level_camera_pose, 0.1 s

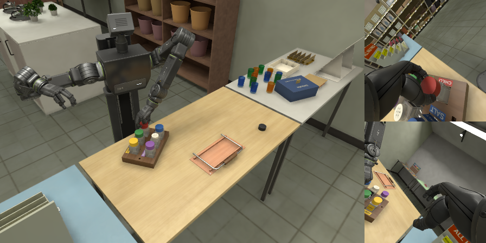R -470 617 894, 47 87 -18, 81 -50 -31, 55, tips 12 6 104, 20 73 105, 5 73 105, -8 34 55, -18 33 50. L -191 861 1081, 0 100 -1, 80 0 60, 37, tips 13 -13 104, 20 -64 106, 5 -62 105, -8 -35 48, -18 -34 43. Base. Camera 970, 1 61 79, 100 -2 0
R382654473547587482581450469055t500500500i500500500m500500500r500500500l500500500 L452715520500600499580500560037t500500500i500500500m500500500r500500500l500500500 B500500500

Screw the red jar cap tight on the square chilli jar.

R382654473547587482581450469054m500501500r500500499 L452715521499600500598501518022t501476495i499513498m500510498r500499499
